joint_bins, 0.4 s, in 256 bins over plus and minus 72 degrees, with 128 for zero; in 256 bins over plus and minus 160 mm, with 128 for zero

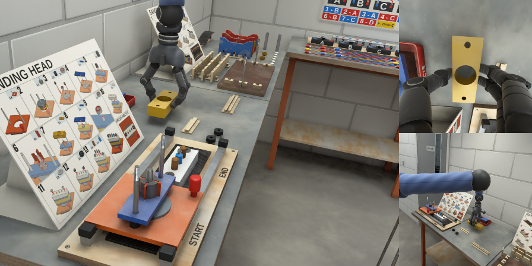R joints 109 55 -125 95 -70 9 -49, 775 -488 63, 0 0 -100, -100 5 0, 49, tips 0 -36 176, 15 35 178, -15 35 177. Torso joints 709. Base. Camera 494 626 521, 12 -89 -44, -98 -19 10

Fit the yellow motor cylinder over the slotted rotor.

140 128 131 130 116 136 128 58 128 128 128 128 128 128 128 128 129 129 128 128 128
